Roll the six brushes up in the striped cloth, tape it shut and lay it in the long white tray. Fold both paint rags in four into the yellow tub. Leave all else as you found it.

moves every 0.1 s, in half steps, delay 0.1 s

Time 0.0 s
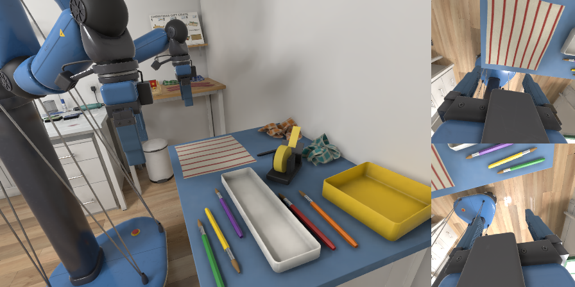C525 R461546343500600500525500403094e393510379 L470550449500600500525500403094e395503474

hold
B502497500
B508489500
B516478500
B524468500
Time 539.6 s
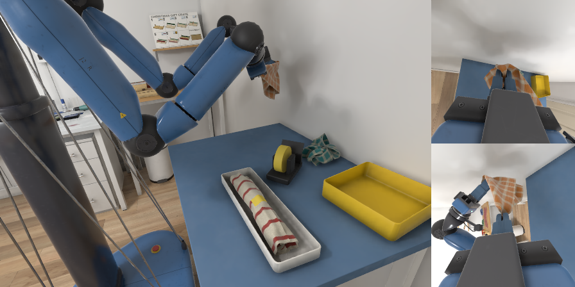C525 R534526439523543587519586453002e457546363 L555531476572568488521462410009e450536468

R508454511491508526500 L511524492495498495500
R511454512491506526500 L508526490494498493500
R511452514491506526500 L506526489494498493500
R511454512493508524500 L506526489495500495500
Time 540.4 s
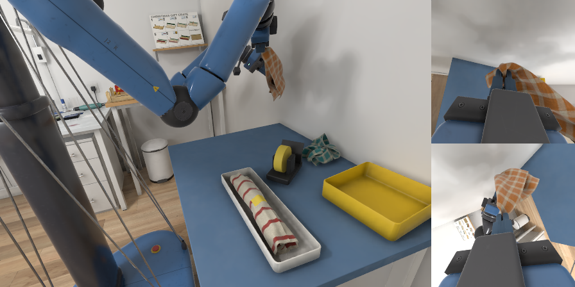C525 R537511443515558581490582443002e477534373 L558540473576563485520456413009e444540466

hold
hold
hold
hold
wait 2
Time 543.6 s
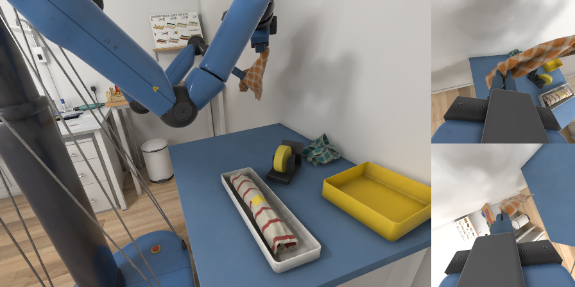C525 R537511443515557581491582443002e477534373 L526538478579558478485482403009e420550464

L457532478512512489500
L456536474512512489500
L458540472512512489500
L461538471510510490500
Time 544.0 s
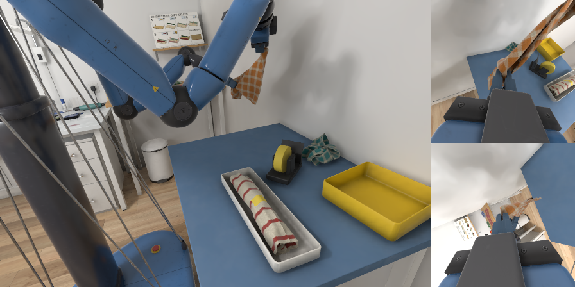C525 R537511443515557581490582443002e477534373 L517545473581553475475493403009e405552458

L478524482507506494500
L493508493
hold
hold
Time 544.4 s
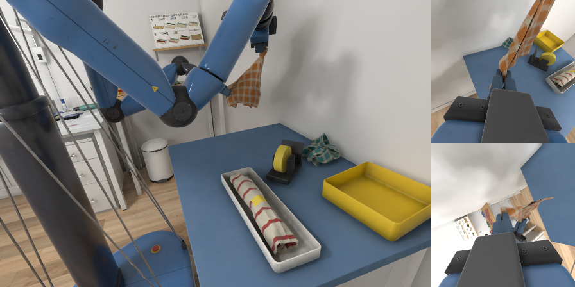C525 R537511443514557581490582443002e477534373 L511550469582550474470500405009e396552454

L500500502
hold
hold
hold
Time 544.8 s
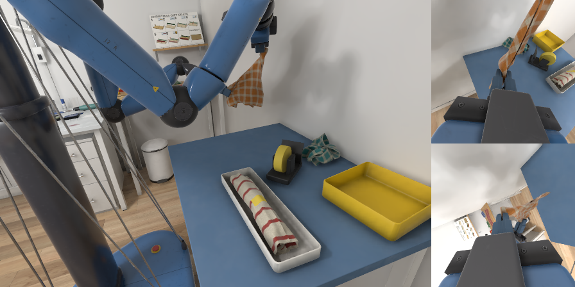C525 R537511443514557581490582443002e477534373 L512550469582551474470500405009e396552454

hold
hold
hold
hold
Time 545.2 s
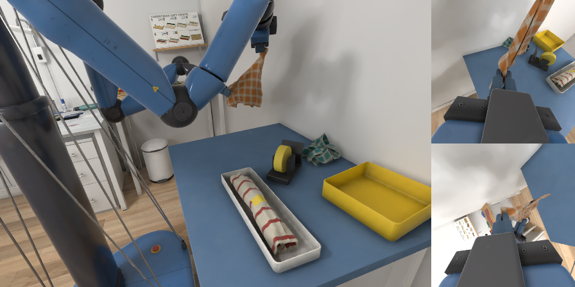C525 R537511443514557581490582443002e477534373 L512550469582551474470500405009e396552454

hold
hold
hold
hold
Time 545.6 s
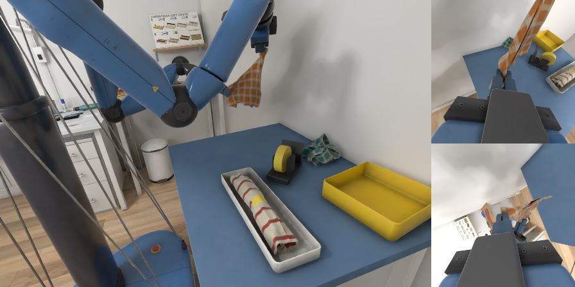C525 R537511443514557581490582443002e477534373 L512550469582551474470500405009e396552454

hold
hold
L526498505500506500500
L553494510500512500500
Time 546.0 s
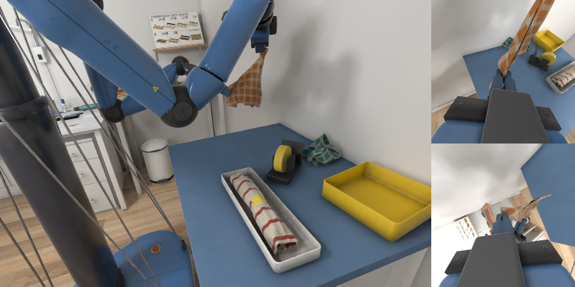C525 R537511443514557581490582443002e477534373 L512550469582551474470500405009e396552454

L561494510500512500500
L561494508500512500500
L558492505500512500500
L554492503500512500500
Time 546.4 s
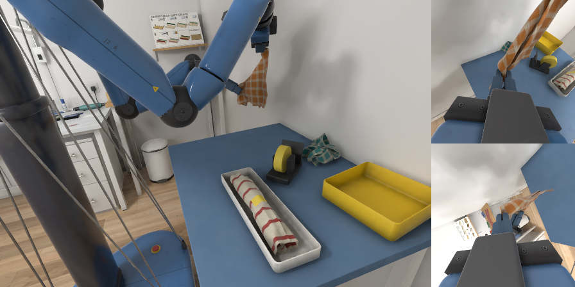C525 R537511443515557581490582443002e477534373 L524549471580551467461500408009e411552460

L551492502500512500500
L551492502500512500500
L551494498500512500500
L551494492500512500500
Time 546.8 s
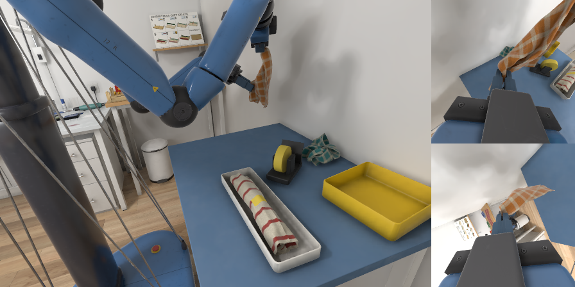C525 R537511443515557581491582443002e477534373 L536548471576551459453500412009e424548466

L552494485500514500500
L551494481500514498500
L548494476500512498500
L547492472500512500500
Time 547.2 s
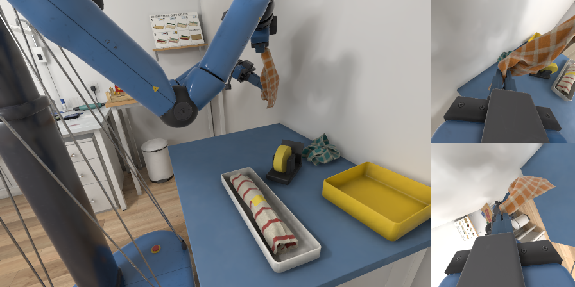C525 R537511443515557581490582443002e477534373 L548547469571550451443500418009e436543470

L549492470500514500500
L545494470500512500500
L525498481500506500500
L507498494
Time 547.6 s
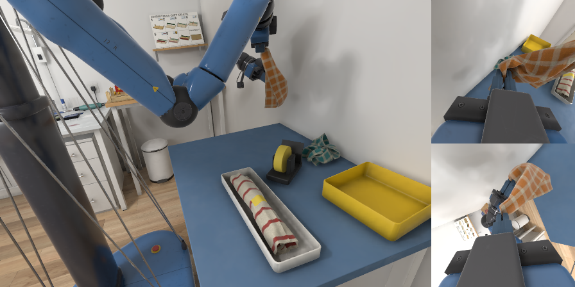C525 R537511443515557581490582443002e477534373 L559546462566550444436499423009e447537471

hold
hold
L498500500
hold
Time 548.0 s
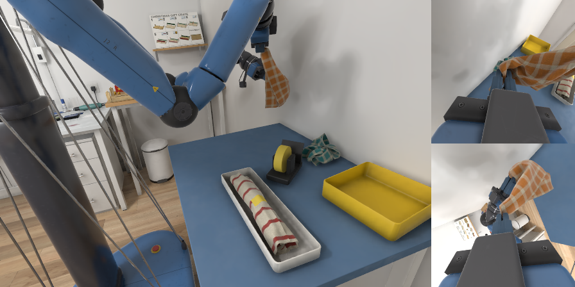C525 R537511443515557581491582443002e477534373 L560545461566550444435500424009e448537471

L500500500500500500536
hold
hold
hold
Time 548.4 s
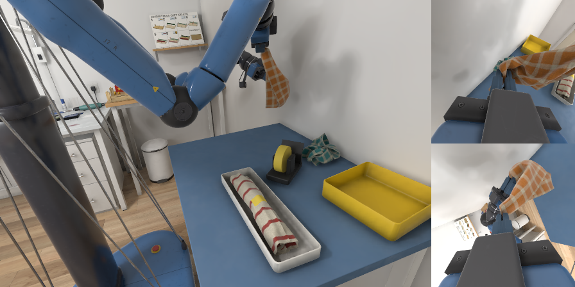C525 R537511443515557581490582443002e477534373 L560546461566550444435499424009e448537471

hold
hold
hold
hold
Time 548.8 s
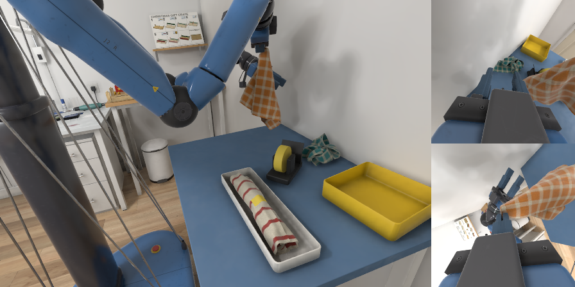C525 R537511443515557581490582443002e477534373 L560546461566550444435499424045e448537471

L488484513
L477470525500500500505
L470472531
L465478528500500500506
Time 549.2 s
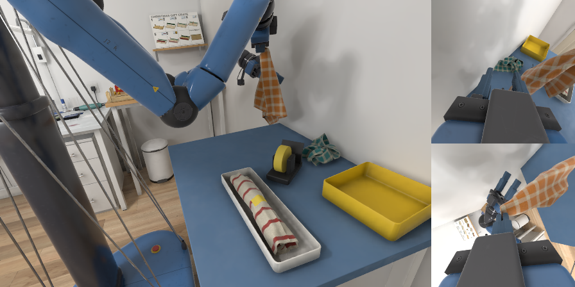C525 R537511443515557581490582443002e477534373 L558542464566550444435500424045e447537472

L460488526500496500500
L456496525500490500500
L448502525500486500500
L438504525500482500504
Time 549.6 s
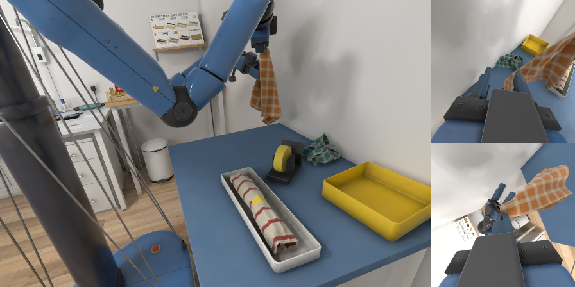C525 R537511443515557581490582443002e477534373 L549539470568550446438500421051e441540473

L433506522500480500500
L433508514500482500500
L437512503500484500500
L443514493500484500500
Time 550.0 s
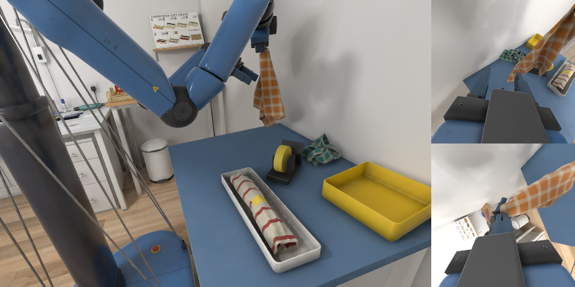C525 R537511443515557581491582443002e477534373 L534541475575550457450500413055e426547469

L446518486500484500500
L447522482500484500504
L449526478500486500500
L450530473500486500505
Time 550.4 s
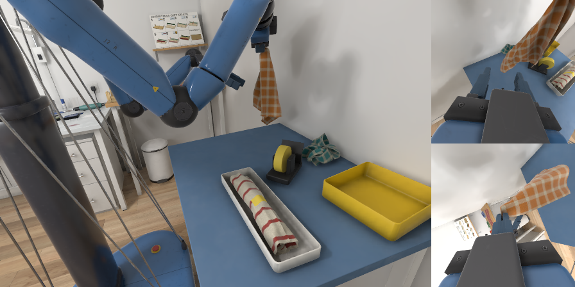C525 R537511443515557581490582443002e477534373 L522545472580550467462500408055e411551461

L450532467500486500500
L454532464500486500500
L473520477
L492506491500498500500
